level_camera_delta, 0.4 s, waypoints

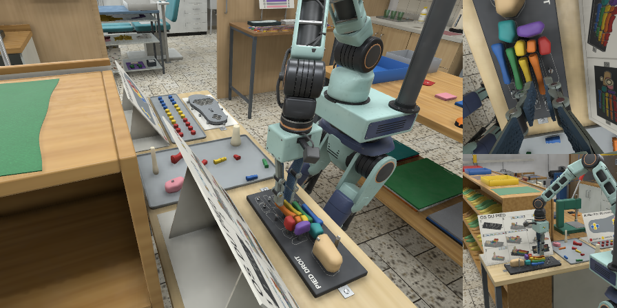R 136 453 517, 0 100 0, -89 0 -46, 17. Base. Camera 1389, 1 55 83, 100 -3 0

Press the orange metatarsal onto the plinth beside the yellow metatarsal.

R500500500500500500483 B500500500
